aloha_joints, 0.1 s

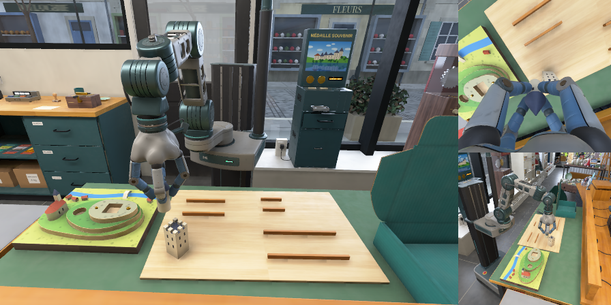R joints 6 -17 13 99 -1 67 -21, 591 60 161, 0 1 -100, 84 55 0, 25, tips 0 -20 157, 22 0 157, 0 23 157, -22 0 157. Torso joints 581. Base. Camera 976 356 476, -86 -28 -42, -32 95 1
[0.102, -0.302, 0.231, 1.735, -0.014, 1.173, -0.364, 0.15, 0.000, -0.020, 0.157, 0.022, 0.000, 0.157, 0.000, 0.023, 0.157, -0.022, 0.000, 0.157, 0.581, 0.000, 0.000, 0.000]

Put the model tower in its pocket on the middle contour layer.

[0.195, -0.269, 0.243, 1.725, 0.005, 1.172, -0.491, 0.06, 0.000, 0.003, 0.143, -0.013, 0.000, 0.133, 0.000, -0.012, 0.134, 0.013, 0.000, 0.133, 0.581, 0.000, 0.000, 0.000]
